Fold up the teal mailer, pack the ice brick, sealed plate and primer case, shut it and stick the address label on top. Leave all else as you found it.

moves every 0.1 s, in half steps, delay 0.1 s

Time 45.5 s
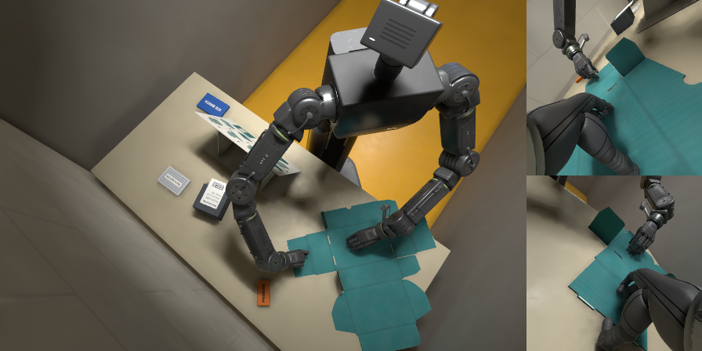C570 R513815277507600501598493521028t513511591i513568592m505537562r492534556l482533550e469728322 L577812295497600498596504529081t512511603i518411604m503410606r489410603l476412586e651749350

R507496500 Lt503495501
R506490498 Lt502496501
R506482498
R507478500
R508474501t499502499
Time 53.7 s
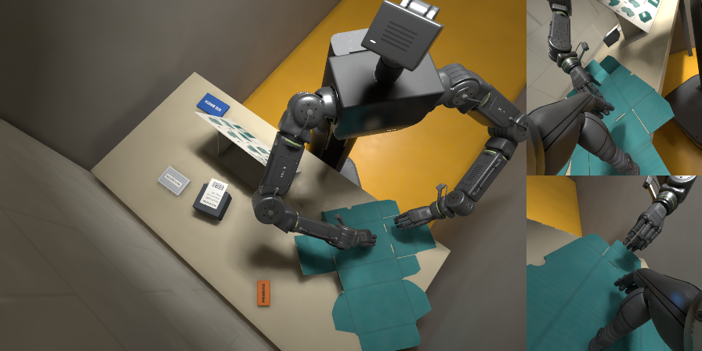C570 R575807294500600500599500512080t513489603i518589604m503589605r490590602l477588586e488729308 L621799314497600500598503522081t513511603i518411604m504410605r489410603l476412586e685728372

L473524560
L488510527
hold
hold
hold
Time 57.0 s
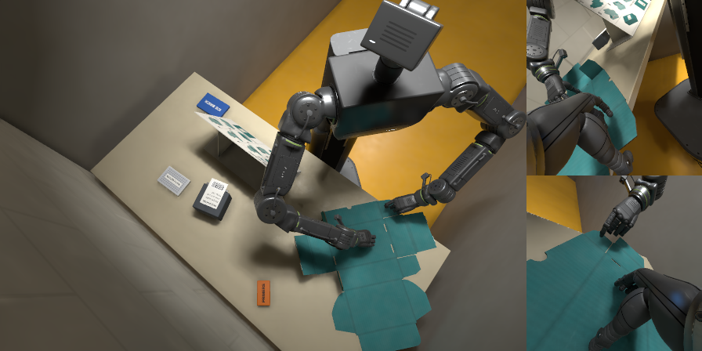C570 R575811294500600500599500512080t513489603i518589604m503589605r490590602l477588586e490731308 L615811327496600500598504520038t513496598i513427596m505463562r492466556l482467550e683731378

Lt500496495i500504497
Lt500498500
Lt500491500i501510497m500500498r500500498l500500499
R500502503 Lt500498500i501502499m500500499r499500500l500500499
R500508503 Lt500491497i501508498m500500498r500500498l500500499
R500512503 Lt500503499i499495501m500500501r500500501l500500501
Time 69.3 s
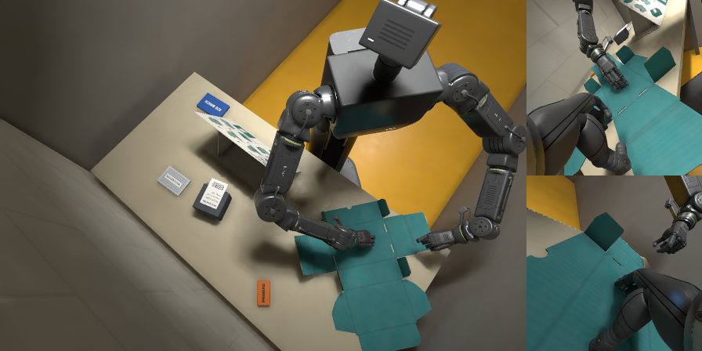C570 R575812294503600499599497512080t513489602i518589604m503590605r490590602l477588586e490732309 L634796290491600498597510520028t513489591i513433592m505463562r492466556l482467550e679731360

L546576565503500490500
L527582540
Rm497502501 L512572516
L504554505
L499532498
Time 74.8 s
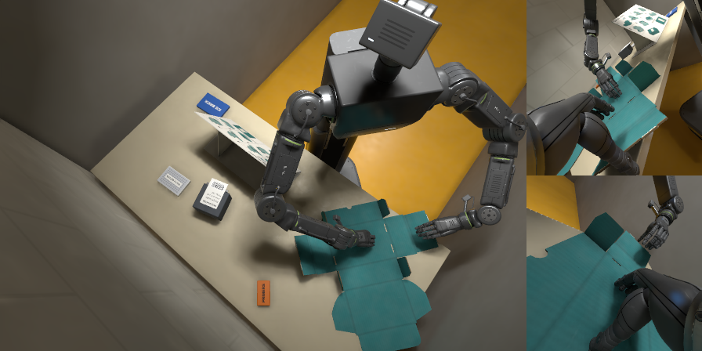C570 R575812294503600499599497512080t513490603i518589604m503590605r490590602l477588586e490732309 L639800302473596495594528520081t513510603i518413605m503411606r490412603l476414586e682731371

Rt500504501 L500502497
Rm497505500 L491512494498500511500t500501500l500499500
L478524487497500522500
L464516485495500524500
L455494483496500515500
L449478485
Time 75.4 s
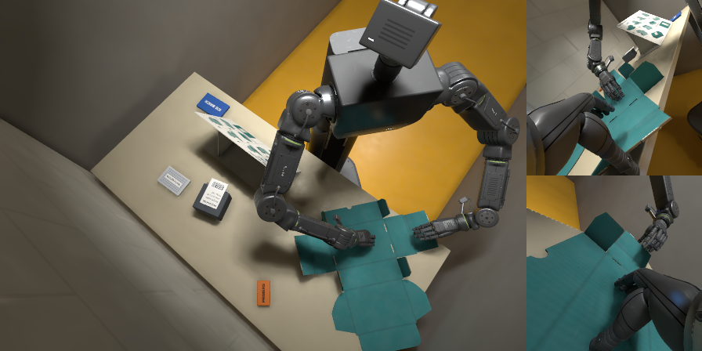C570 R575812294503600499599497512080t513490603i518589604m503589605r490590602l477588586e490732309 L636802301464593493591537519081t513511603i518413605m503410605r490410602l476412586e678735369

Rt501503500 L443478487
Rm498505501 L438498487t500497501e489508486
L434516485t500493503
L442508483t500493502
L457488489t500495502
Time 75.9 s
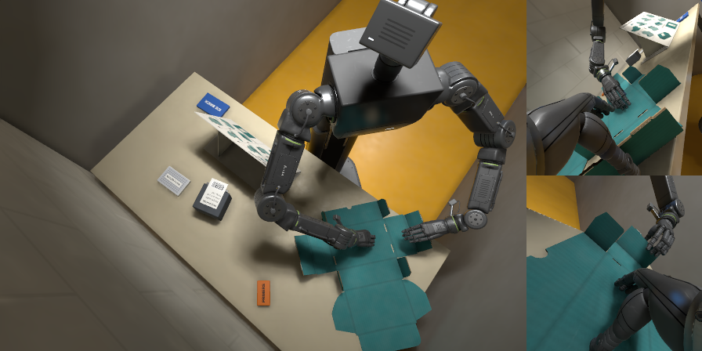C570 R575812294503600499599497512080t513490602i518589604m503590605r490590602l477588586e490732309 L624799298462592493590539519081t513513602i518413605m503410605r490410602l476412586e676737367

L468468491
L472462493
L470462493
L466462491t500494502
L463464490
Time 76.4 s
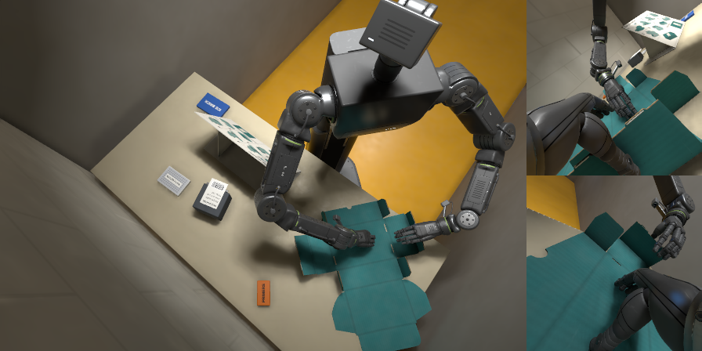C570 R575812294503600499599497512080t513490602i518589604m504590605r490590602l477588586e490732309 L616794297462592492590539519081t513513602i518413605m503410605r490410602l476412586e676737366

L462466489t500493502
L471454492t500493502
L486438495t500493502
L502422499
L507418502t500493502i500501500m500502500r500502500l500501501e533458501
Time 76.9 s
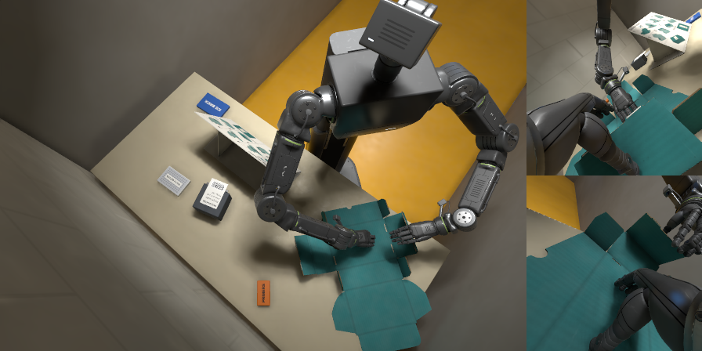C570 R575812294503600499599497512080t513490602i518589604m504590605r490590602l477588586e490732309 L610786295462592492590539519081t513510603i518413605m503410605r490410602l476412586e678734364

L497446530503500490500t500497501i500507501m500507500r500508500l500505503e534458509
L481486564506498478500t500499500i500511500m500512500r500513500l501509505
L468522594509498466500m500512500r500512500l501509504
L463538607510498463500m500512500r500512500l501509504
L463548605510498460500t500501500i500505499m500512500r500512500l500509502
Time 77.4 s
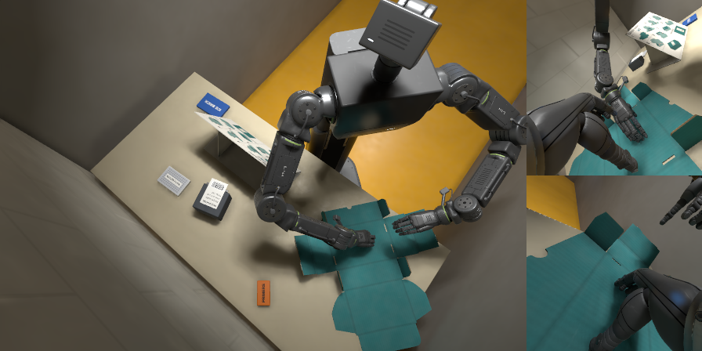C570 R575812294503600499599497512080t513490602i518589604m504590605r490590602l477588586e490732309 L607776304472596494594528520070t513505605i517425606m503421605r490422602l477420590e685726367

L466560598511496462500i500511500m500512500r500512500l500512501
Rm497504501 L474572579509496466500i500512500m500512500r500512500l500512500
L483578558507498472500i500512500m500505500r500505500l500510500
L492580533504500482500i500505500m500505500r500505500l500505500
L496574515t500498501i500501500m500501500
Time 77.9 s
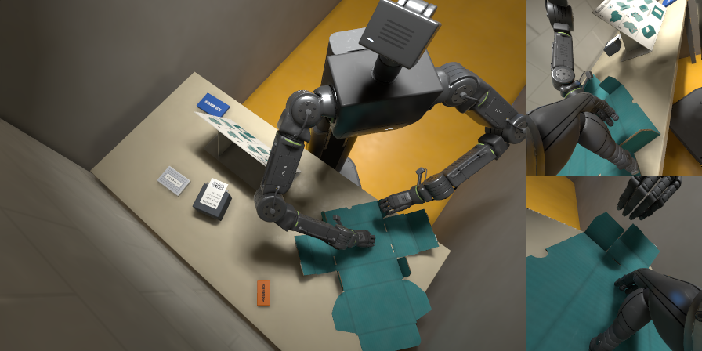C570 R575812294503600499599497512080t513490602i518589604m503590605r490590602l477588586e490732309 L602789324499600501597501524056t513506605i517437605m503438605r490438602l477436592e683730370

L500554503t500484503i500506499m500505499l500501500
Lt500497500i500502500m500502500
L503510498t500494499
Lt500498498
Lt500495499
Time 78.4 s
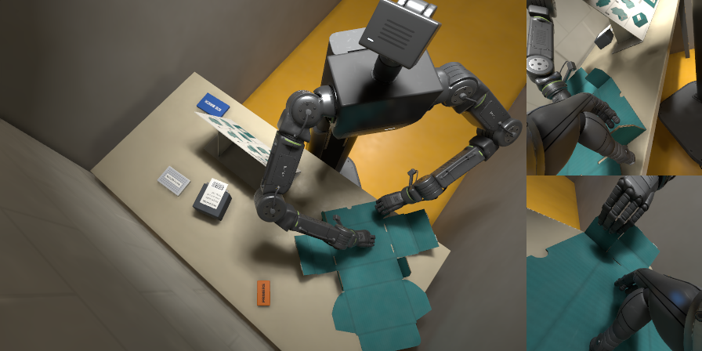C570 R575812294503600499599497512080t513490602i518589604m503590605r490590602l477588586e490732309 L601799326503600501597497523044t513499606i517442605m503441605r490441602l477439592e680734371

Lt500491499
Lt500489500
Lt500487500
L502500496t500486498i500507498m500504498
Lt500498500i501500500m500500499
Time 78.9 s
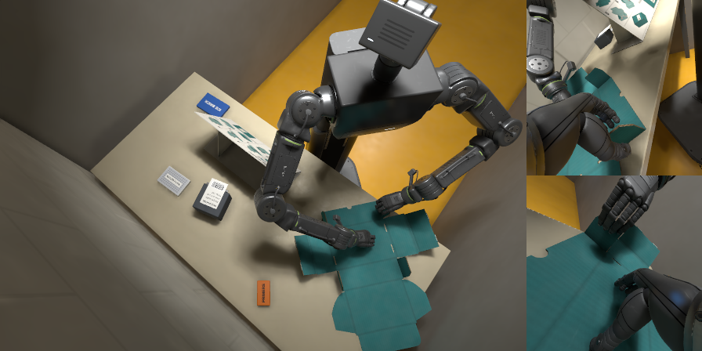C570 R575812294503600499599497512080t513490602i518589604m503590605r490590602l477588586e490732309 L601799326503600501597497523032t513486605i517441605m503441605r490441602l477439592e680734371

Lt500498500i500499500m500499500
hold
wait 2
Rm498503502
hold
Lt500497500i500502500m500502500r500502500l500503500
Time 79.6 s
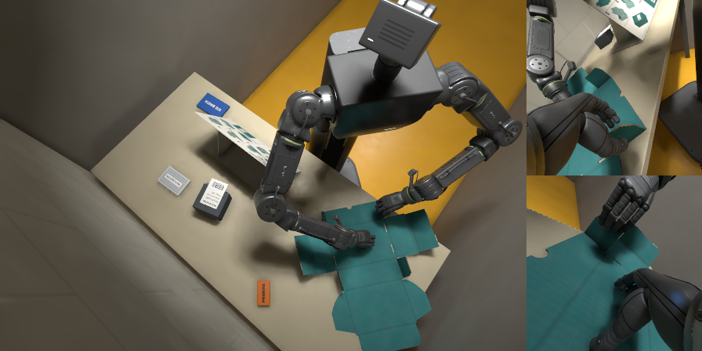C570 R575812294503600499599497512080t513490602i518589604m503590605r490590602l477588586e490732309 L601799326503600501597497523026t513480604i517442605m503441605r490441602l477439592e680734371

Lt500495500i500504500m500505500r500505500l500505500
hold
Rm498503501 Lt500496500i500504500m500505500r500505500l500505500
Lt500496500i500504500m500505500r500505500l500505500
Lt499496500i500504500m500505500r500505500l500505500
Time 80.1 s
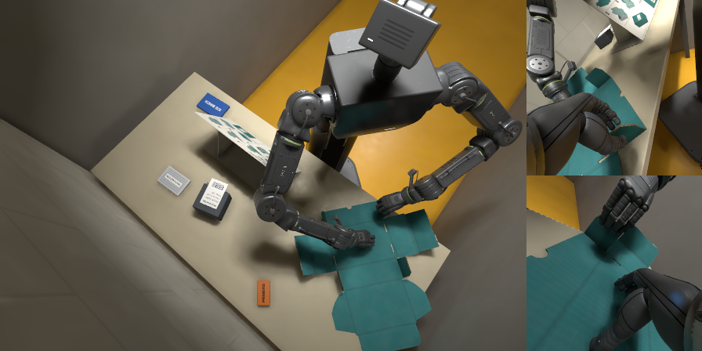C570 R575812294504600499599497512080t513490602i518589604m503590606r490590602l477588586e490732309 L601799326503600501597497523018t513476604i517445605m503446605r490445602l477444592e680734371

Lt499496500i500504500m500505500r500505500l500506500
Lt500496500i500504500m500505500r500505500l500506500
Rm498503500 Lt500496500i500504500m500505500r500505500l500506500
Lt500495500i500505500m500505500r500505500l500505500
Lt500495500i500505500m500505500r500505500
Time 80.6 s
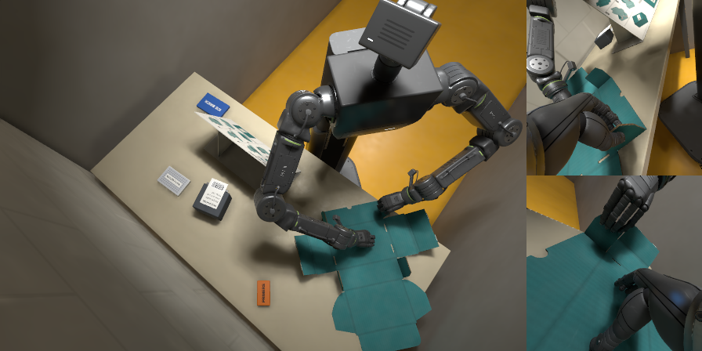C570 R575812294503600499599497512080t513490602i518589604m503590606r490590602l477588586e490732309 L601799326503600501597497523005t513470605i517452605m503454605r490453602l476453592e680734371

Lt500500499i500505500m500501500r500501500
Rt501503501 Lt500495498i500501499m500501499r500501499l501503500
Lt501489496i500502498m500502498r500502499
Lt502484495i500504498m500503498r500502499
Li500505498m500504498
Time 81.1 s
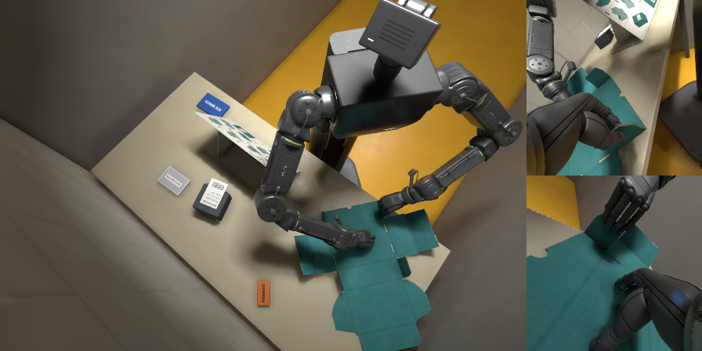C570 R575812294503600499599497512080t513490602i518589604m503590605r490590602l477588586e491732309 L601799326503600501597497523000t512469605i517456605m503456605r490456602l477457592e680734371

Rm498503502 L501498494l500502499
L506490478i499504498
L509480456
L513476438l501502499
L515480429t500486495
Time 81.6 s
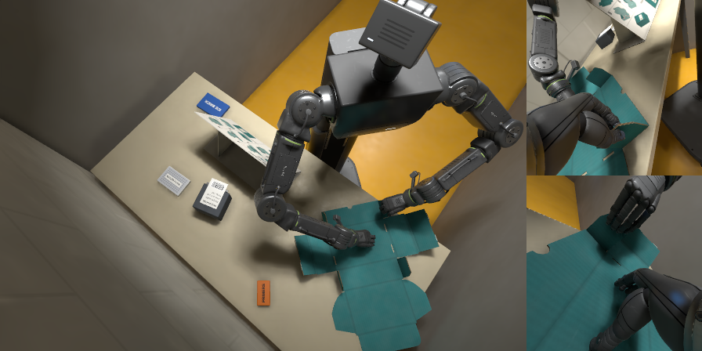C570 R575812294503600499599497512080t513490602i518589604m503590605r490590602l477588586e490732309 L602797322503600502597497523000t514468605i517457604m503456605r489456602l476458592e680734369

L517492425
Rt502503500 L517502422
L517514425t497487495r501503499
L516524428
L515536434
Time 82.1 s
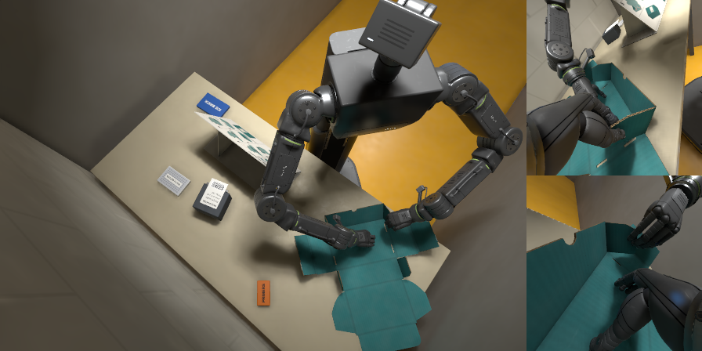C570 R575812294503600499599497512080t513490602i518589604m503590605r490590602l477588586e490732309 L605796309503600502597497523000t515467605i517456604m503455606r490457602l477459591e678734361

L515542439t498491497i500504499m501504498
L511534457t499497499i500501499m500501499r500499500
Lt501501500i500500499m500499500l500499500
Rt502503501 Lt501501500i500499500r500498500l500498500
Lt501502500i500498500m500497500r500497500l500497500
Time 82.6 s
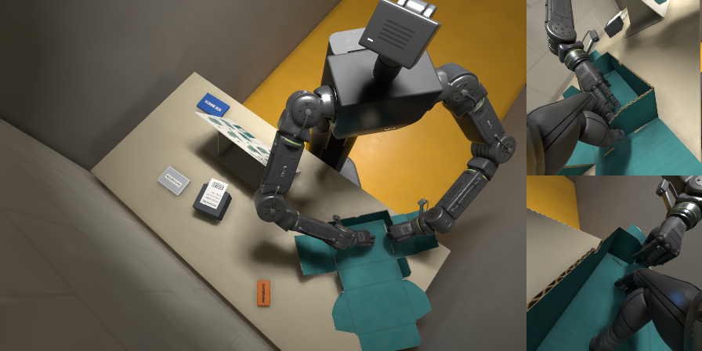C570 R575812294503600499599497512080t513490602i518589604m503590605r490590602l477588586e490732309 L607802299503600502597497523001t514468605i517454604m503455605r490458601l477459591e673736356

Lt500503500i500497500m500495500r500495500l499495500
Lt499509500i500490501m500490500r500489501l499487500
Lt498511500i500488501m500489500r499486501l499486501
hold
Ll500492500
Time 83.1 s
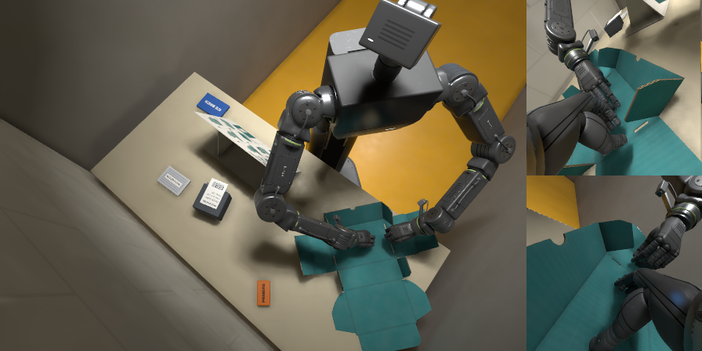C570 R575812294503600499599497512080t513490602i518589604m504590605r490590602l477588586e490732309 L607803299503600501597497523020t514477605i517444605m503444605r490445602l476445592e673737356

Ll501496500
Lr500499500
hold
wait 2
L509494466496500498500
L517488435490502497500
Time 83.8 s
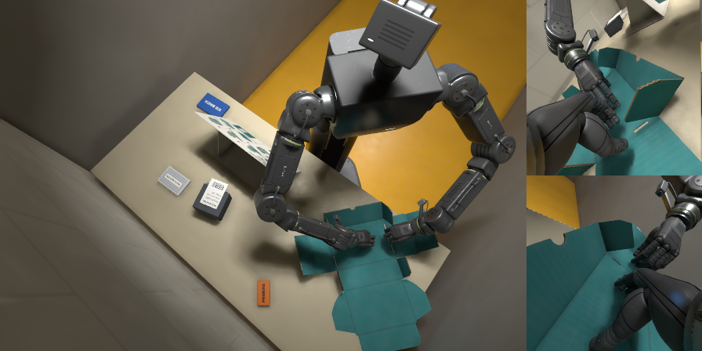C570 R575812294503600499599497512080t513490602i518589604m504590605r490590602l477588586e490732309 L607803299503600501597497523026t513480605i517441605m503441605r489441602l477439592e673737356

L522484409488502497500
L523488403485502496500
L522492402485502496500
Rm497502501 L523496403485504496500
L522498402485504496500
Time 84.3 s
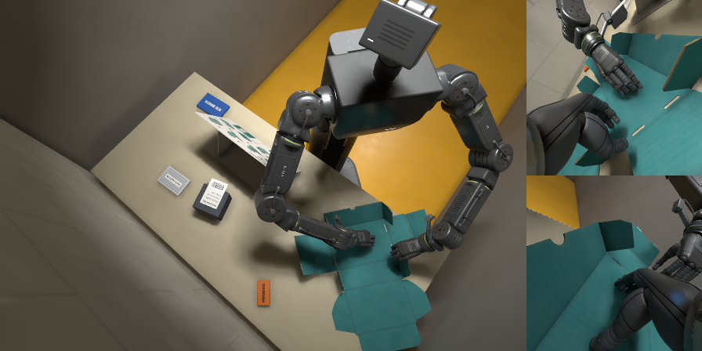C570 R575812294503600499599497512080t513490602i518589604m504590605r490590602l477588586e490732309 L611800280505600492597497522026t513480605i517441605m503441605r489441602l477439592e669736348

L521500407485504496500
L515500434
hold
hold
L503502498t500496500i500503500m501503500r500503500l500502500
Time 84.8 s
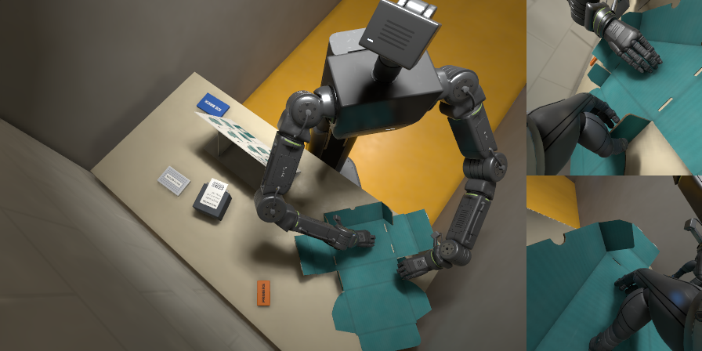C570 R575812294503600499599497512080t513490602i518589604m504590605r490590602l477588586e490732309 L614800265506599485598497520026t513480605i517441605m503441605r489441602l477439592e662735339

Lt500494500i500505500m501505500r500505500l500504500
Li500505500m500505500r500505500l500504500
Lt500495500i500506500m500505500r500506500l500505500
Rt502503500 Lt500495500i500506500m500505500r500506500l500506500
Lt500495500i500506500m500505500r500506500l500506500
